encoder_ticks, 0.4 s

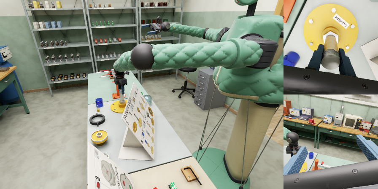R joints 18 86 -8 124 -85 14 -25, 721 -414 1330, 81 58 -7, 56 -74 37, 110. L joints 93 22 -112 85 -85 69 -68, 850 7 916, 0 0 -100, -77 64 0, 32. Torso joints 737. Base. Camera 478 1086 1474, 17 -87 -46, -98 -18 -2
2254,3027,1959,3458,1085,2212,1763,110,3106,2293,778,3013,1078,2836,1276,32,737,0,0,2048

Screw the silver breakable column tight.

2248,3022,1968,3458,1081,2218,1764,110,3097,2296,791,3011,1070,2849,685,24,737,0,0,2048
